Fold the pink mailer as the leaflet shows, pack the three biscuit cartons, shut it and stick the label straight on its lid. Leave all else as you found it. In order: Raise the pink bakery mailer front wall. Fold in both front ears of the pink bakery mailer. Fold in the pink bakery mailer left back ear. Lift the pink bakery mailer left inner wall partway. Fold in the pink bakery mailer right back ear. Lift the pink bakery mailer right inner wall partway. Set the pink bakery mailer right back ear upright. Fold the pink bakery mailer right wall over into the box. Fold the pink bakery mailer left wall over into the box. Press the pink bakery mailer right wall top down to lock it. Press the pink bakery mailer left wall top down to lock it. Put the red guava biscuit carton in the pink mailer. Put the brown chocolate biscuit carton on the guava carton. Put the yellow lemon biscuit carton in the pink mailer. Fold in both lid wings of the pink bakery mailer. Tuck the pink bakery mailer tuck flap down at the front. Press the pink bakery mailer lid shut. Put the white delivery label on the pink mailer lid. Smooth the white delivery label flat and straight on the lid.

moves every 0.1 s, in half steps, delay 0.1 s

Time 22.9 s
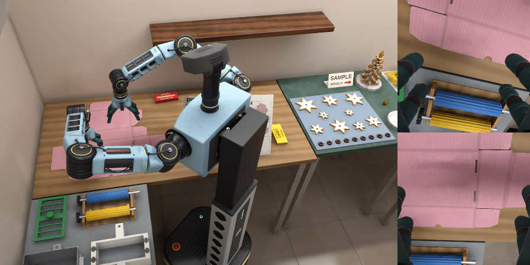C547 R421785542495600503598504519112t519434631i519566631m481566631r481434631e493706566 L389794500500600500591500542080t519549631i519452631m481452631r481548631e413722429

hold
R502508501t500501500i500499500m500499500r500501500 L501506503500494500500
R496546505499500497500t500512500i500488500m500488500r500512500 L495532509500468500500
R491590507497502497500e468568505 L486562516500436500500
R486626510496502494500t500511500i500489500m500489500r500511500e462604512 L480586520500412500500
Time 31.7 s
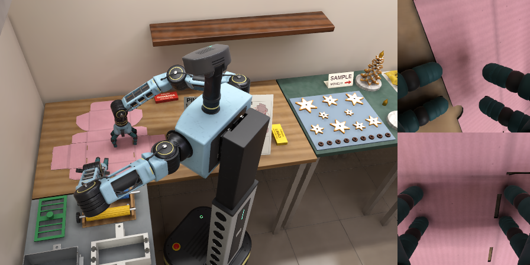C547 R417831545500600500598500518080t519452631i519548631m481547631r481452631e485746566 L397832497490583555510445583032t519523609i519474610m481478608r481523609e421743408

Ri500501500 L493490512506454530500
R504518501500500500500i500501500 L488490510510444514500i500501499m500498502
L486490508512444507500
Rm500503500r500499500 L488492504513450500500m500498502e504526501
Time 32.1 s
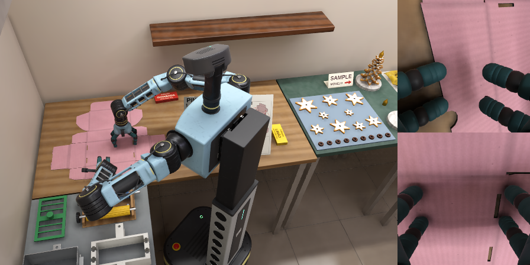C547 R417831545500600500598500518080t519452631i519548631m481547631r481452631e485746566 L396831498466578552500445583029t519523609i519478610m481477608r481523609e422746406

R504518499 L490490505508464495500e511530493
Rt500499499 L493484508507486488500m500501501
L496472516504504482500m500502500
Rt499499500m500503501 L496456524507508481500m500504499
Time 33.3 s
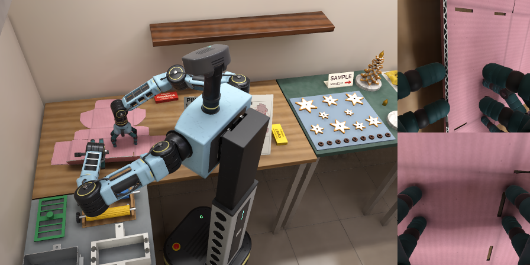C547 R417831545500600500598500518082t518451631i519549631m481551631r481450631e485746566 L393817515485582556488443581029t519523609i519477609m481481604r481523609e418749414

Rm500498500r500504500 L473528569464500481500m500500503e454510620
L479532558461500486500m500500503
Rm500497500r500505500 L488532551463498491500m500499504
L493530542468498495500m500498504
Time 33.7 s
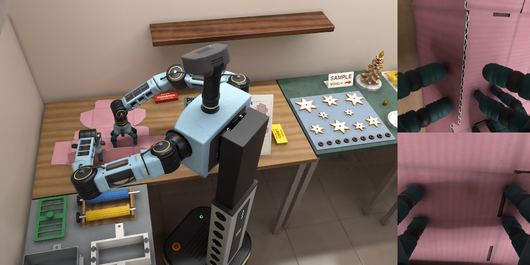C547 R417831545500600500598500518081t518452631i519549631m481551631r481450631e485745566 L389822524494592539484460590030t519523609i519477609m481481607r481523609e411750432

R504506499m500496501 L496530535474498497500m500498503
L497528526479500499500m500497503
Rt501501500i500499500m500495501 L498522516485500501500m500496503
Rr500504501 L500514511
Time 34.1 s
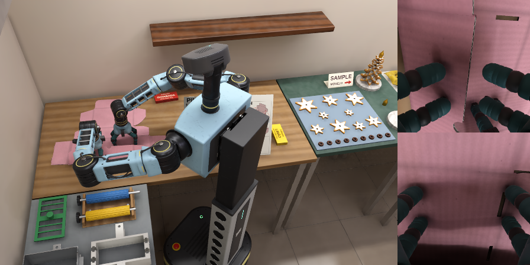C547 R417831545500600500598500518081t519452631i519549631m481550631r481451631e485745566 L388826528496596527483473595030t519523609i519477609m481480607r481523609e410752443

Rm500495501r500504501 Lm500496504
Lm500495505
Rt499500500m500495501 L501510504m500495506
Rt499499500
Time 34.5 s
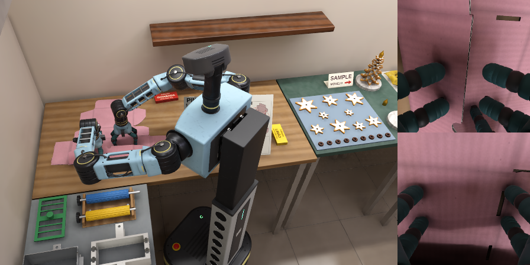C547 R417831545500600500598500518080t519452631i519548631m481550631r481452631e485746566 L388826529496597525483474595030t519523609i519477609m481478607r481523609e410752444

Rm500494500
Lm500495507
Rt500504499i500495498m500493500r500507499 L501508504502500501500m500494507
Rt500511490i500486486m500487487r500513487 L501498509510506502500
Rt500514486i500485485m500486487 L501484509520514503500m500494508
R502494501t500516483i500485484m500482483r500516483 L502470494532514505500
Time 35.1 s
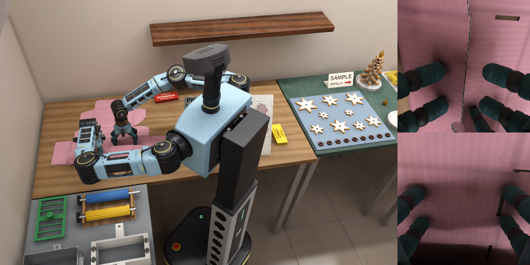C547 R418831545500600500598500518064t518459626i519540626m481542627r481460627e485746566 L388826529497596527485472595030t519523609i519477609m481476610r481523609e410752443

R502474501500504500500t500512487i500489488m500501502r500512487 L505454470538510507500m500498503
R505448498500522500500t500509491i500491491m500508508r500510490 L510452444542504507500
R509428493500546500500t500501500i500499500m500504506r500500499 L513456430543502505500m500503498
R525422484500572500500t500504498i500493497m500483487r500507497e508434520 L512468426535500502500m500504495e526492416
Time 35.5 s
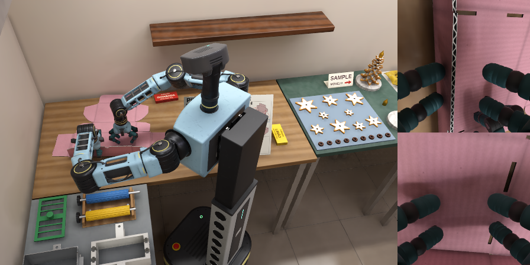C547 R417827545500600500599500512036t518474610i519526611m481539624r481474611e485742568 L388820525495589546491454588030t519523609i519477609m481472615r481523609e413750426

R546428474500594500500t500503499i500497499m500488487r500502498 L510476427523500502500m500504495e536486409
R562436465500606500500t500501497i500499497m500491487r500502497 L500480442492500499500m500503496e514484461
R572442460498612499500t500501498i500500498m500497492r500501498 L489478460461500496500
R574450450496612499500t500504498i500495497m500498499r500503498 L477476475437500492500
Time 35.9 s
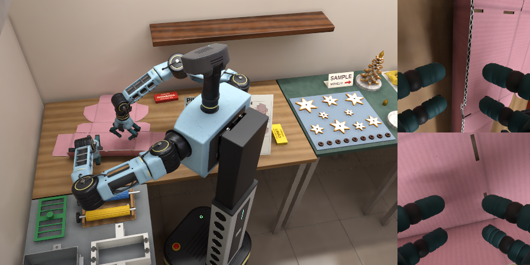C547 R423816540499600501593501463031t519476609i519524610m481526612r481476610e488729573 L389816515494584553491446584030t519523609i519477609m481476610r481523609e416748416

R573462439493610495500t500501500i500499500m500500499r500501500 L468476482426500492500
R572480420490606492500t500501500i500497499m500498499r500503499 L448482479424500493500
R569498399486600491500t500498501i500502501r500499500 L427488471426500494500
R567516382482594491500 L397496462432500494500
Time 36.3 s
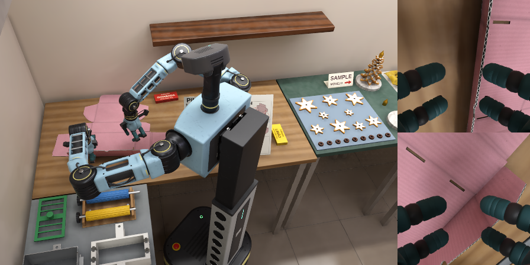C547 R433810532500600498562499421027t519478609i519521608m481525611r481478609e490721573 L384814511498597523490476597030t519523609i519477609m481477609r481523609e412746427

R565526375478588490500 L379502458440500495500
R550524403481566493500 L402502466456500497500
R531514443
R515506476 L479496492
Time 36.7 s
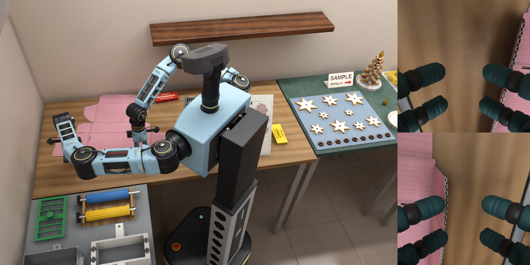C547 R443813513501599488514487402030t519477609i519523609m481523609r481477609e488719568 L365814504503599489490511599030t519523609i519477609m481477609r481523609e409746449

hold
L501498498
hold
hold
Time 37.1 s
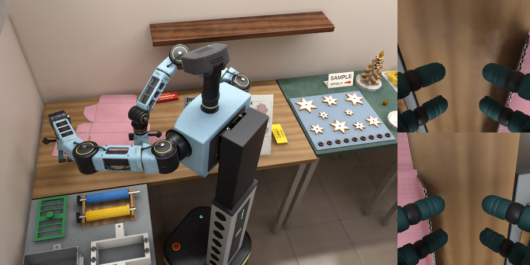C547 R444814511501599486510486402030t519477609i519523609m481523609r481477609e487719568 L364814503502599486490514598030t519523609i519477609m481477609r481523609e409745451

hold
R493502519500506500500 L500500517499502502500
R486506533500512500500 L494500534499506502500
R486506533 L488502549499508502500
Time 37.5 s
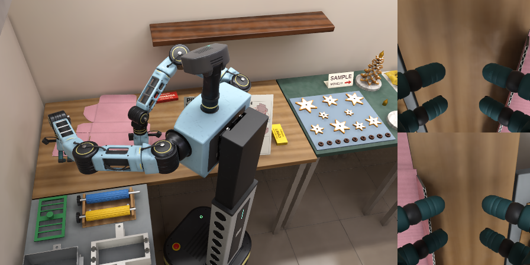C547 R444814511501599486510486402030t519477609i519523609m481523609r481477609e488720568 L363814503502599486490514598030t519523609i519477609m481477609r481523609e409745451

R492504523500508500500 L487504553500510500500
L492502540
L496500522499504502500
R503498499500500500500
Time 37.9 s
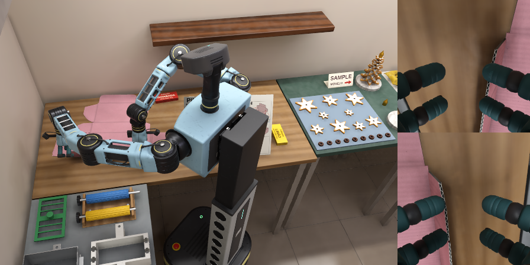C547 R442815516501599485505485401030t519477609i519523609m481523609r481477609e488720570 L361815511502599485495515599030t519523609i519477609m481477609r481523609e411747463

hold
hold
R502500501
R502504505502500501500t500512500i500488500m500488500r500511500 L504502506502500501500t500488500i500512500m500512500r500488500
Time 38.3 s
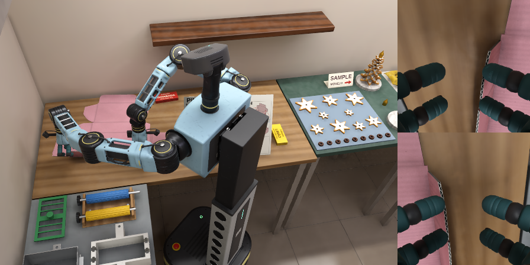C547 R442815515501599485505485401030t519477609i519523609m481523609r481477609e488721570 L361815512501599485495515599030t519523609i519477609m481477609r481523609e411747464

R503512514506502500500r500512500 L505510515508502501500
R503526520513502500500t500511500i500489500m500489500r500512501 L505524521513502500500t500489500i500511500m500512500r500489500
R502540524519500501500t500502499i500497498m500497498r500503499 L504538525519502501500t500497498i500505497m500505497r500495497
R503546522523500502500t500505496i500492495m500492495r500507495 L504546523521500501500t500498500i500503500m500503500r500497500
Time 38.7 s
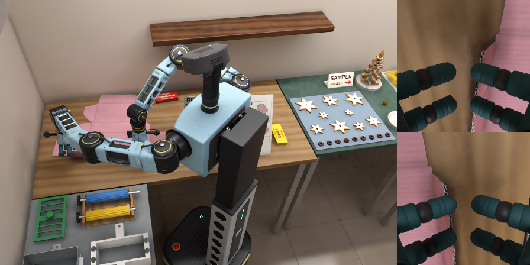C547 R442816517501599488504488401009t519488609i519513609m481513609r481487609e488721569 L361816514500599488496512599009t519512609i519487609m481487609r481513609e411747464

R501544520521500501500t500502499i500498499m500497499r500502499e486520476 L504544518521500501500t500497498i500505497m500505497r500495497
R503534514516500502500t500504498i500494497m500494497r500506497e490526488 L503534514516500502500t500500501i500499501m500499501r500501501
R503522510t500504498i500494496m500493496r500507496e494528500 L504522508513500500500t500498499i500503498m500503498r500497498
R504512508506492500500t500499502i500502502m500502502r500499502e497528508 L504510508508508503500t500501501i500499501m500499501r500501502
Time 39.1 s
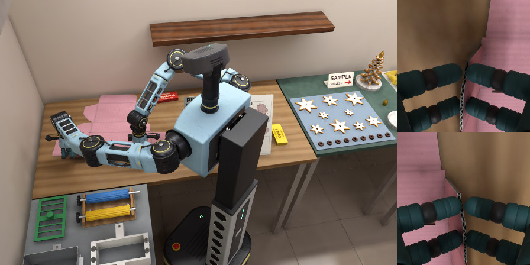C547 R441823520501600499504499400001t519491607i519508607m481509607r481491607e485723565 L361824517500600498496502600002t519509608i519491608m481491608r481509607e412751463

R504506508503478497500t500497503i500503504r500497504e500528513 L504502508503522503500
R503502514502452494500t500496504i500505505m500503503r500497505 L504498512502548507500i500499502m500499502
R498496523502422490500i500503504r500497504 L505494521503578510500
R497490531502400488500t500500501m500500501 L513488524502596513500r500501501
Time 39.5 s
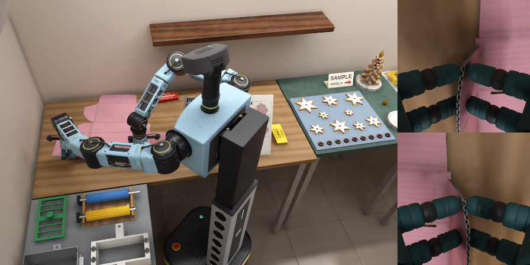C547 R442825522502600502514502401004t518490609i519510609m481510609r481490609e485727566 L361825519499600502506498600004t519510609i519490609m481490609r481510609e411752462

R497488537505384487500t500501500 L523486519503602514500
R496486539507378488500t500501499m500499500 L535486510503598514500
R496488541506376489500i500498499m500500499r500501500 L546486502505592510500r500499500
R496488539508380496500i500498498r500502499 L556488493507580505500
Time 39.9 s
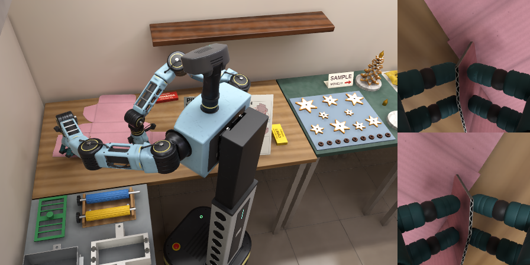C547 R441823527506600506567501426007t518490610i519513611m481510610r481488611e486729569 L363823522493600505556500583006t519510609i519488610m481490610r481512610e410751458

R498490535509384505500i500497498 L562490482510568495500i500502498r500498499
R500492534510390514500i500497498r500502498 L568492476513556488500r500497498e495492438
R504494531506394519500i500497498r500502498 L572492471512544483500i500503498e499494438
R507496532503396520500r500503498 L577494471511536483500
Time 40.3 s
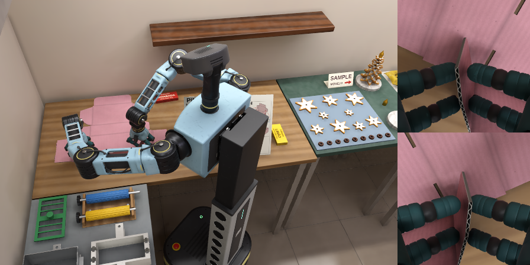C547 R439822534496599513599505489005t518490609i519511610m481510609r481488611e489726574 L373822520497599514586495550005t519510609i519489609m481490610r481512610e409749444

R512496532499398519500i500498498r500503498 L582494473509532482500r500497498
R514496533496398518500e546482560 L587496477507528481500
R516498531492398516500r500503498e553490564 L593498479507524481500r500496497
R518498532488400515500i500498499r500503497e557500566 L597498484505522481500i500502499
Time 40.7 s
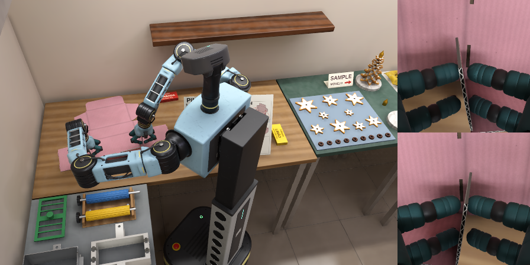C547 R440821538482598507592515537004t518490609i519510609m481510609r481489610e494724580 L384821516507598518593487536004t519510609i519490609m481490610r481512610e410749438

R522500534487400512500 L600498488503520480500
R524500534485400512500 L602500495501520479500
R526500533484400509500 L603500499501520479500r500495496
R527502531483402505500i500499500r500504497 L602502505501520481500
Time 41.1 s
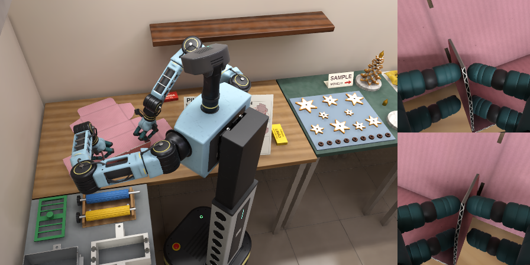C547 R443821543476596488557524579004t518490609i519510608m481510609r481489610e503724591 L400821514519596519594477524004t519510609i519490609m481490610r481511610e411750432

R528502529487406502500 L600502511499522485500
R528502527490410498500r500505496 L595502513495520490500i500501500
R529502526495416496500 L590502516495520496500
R529502526499430496500r500506496 L577502515r500494495
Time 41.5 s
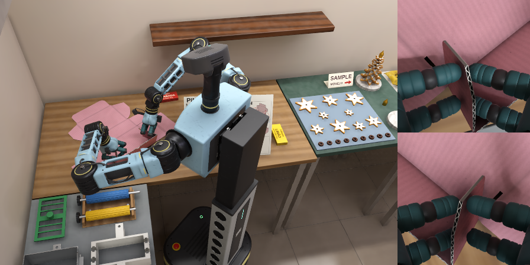C547 R447822548485594471510531595004t518490609i519510609m481510609r481488610e511731599 L416821516528594516594469513004t519510609i519490609m481490610r481511610e411751433

R525500524501448498500 L565502515496504499500
R520500520501466498500r500506495 L545500510498498499500
L528500506498496499500
Rr500507495
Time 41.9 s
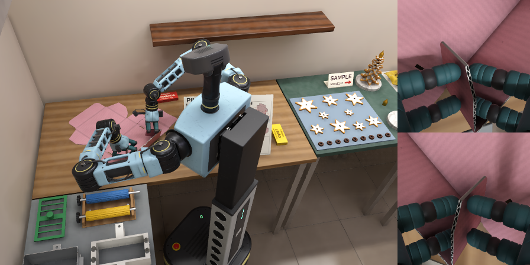C547 R451822551496595468480531593005t518490609i519510609m481510609r481488610e514735600 L427822518529595513595469509004t519510609i519490609m481490610r481511610e411752436

hold
Lr500493494
Rr500507494
R504498501500504500500t500494500i500504500m500506500r500501495 L498498499500496500500t500506500i500495500m500494500r500499495
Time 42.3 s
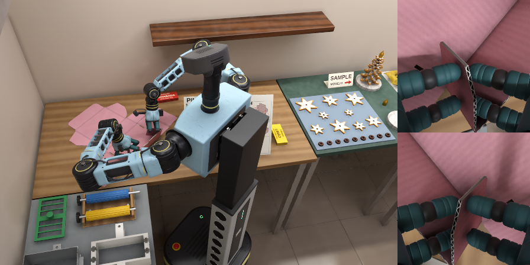C547 R451822552498595468477531592005t518490609i519510609m481510609r481489610e514735601 L428822519529595513595469510005t519510609i519490609m481490610r481511610e411753437

R505496510497528503500t500487500i500513500m500513501r500492496 L491498495503472499500t500513500i500486500m500487500r500508495
R507494522498558506500i500515499m500512500r500490495 L483496489504442499500i500485500r500510495
R511494534507590505500i500515499r500489497 L473494482503408510500i500486499r500510496
R515494540520614503500i500510499r500493502e525454507 L469494474497384520500i500491499m500496499r500507501
